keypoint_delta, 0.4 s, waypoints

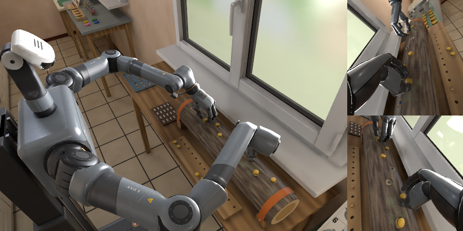R 226 767 586, -4 100 -2, 30 3 95, 23, tips 16 27 124, 25 66 125, 6 66 125, -13 40 66. L 71 768 818, 5 100 2, -84 3 55, 23, tips 17 -27 123, 25 -66 125, 6 -66 125, -13 -40 66. Base. Camera 1802, -6 67 74, 100 10 0

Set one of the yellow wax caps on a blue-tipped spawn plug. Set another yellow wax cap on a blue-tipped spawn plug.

R458486485501500507503499497t500500500i500500500m500501500r500500500 L468485486494500500503500498t500500500i500499500m500499500r500500500 B500500500
